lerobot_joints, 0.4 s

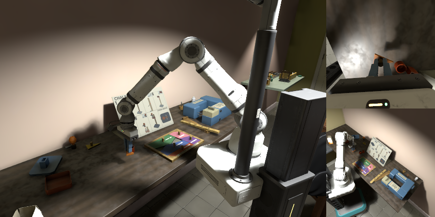R joints -64 38 100 0 42 -47, 305 498 81, 0 1 -100, 94 35 0, 13. Torso joints 549. Base. Camera -535 677 618, 86 -37 -36, -39 -92 1
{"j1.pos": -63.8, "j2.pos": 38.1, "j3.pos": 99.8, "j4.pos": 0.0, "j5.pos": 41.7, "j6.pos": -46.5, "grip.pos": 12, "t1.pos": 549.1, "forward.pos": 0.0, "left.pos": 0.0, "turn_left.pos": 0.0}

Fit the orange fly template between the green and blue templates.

{"j1.pos": -60.3, "j2.pos": 34.0, "j3.pos": 107.5, "j4.pos": 0.0, "j5.pos": 38.2, "j6.pos": -32.6, "grip.pos": 8, "t1.pos": 549.1, "forward.pos": 0.1, "left.pos": 0.0, "turn_left.pos": 0.0}
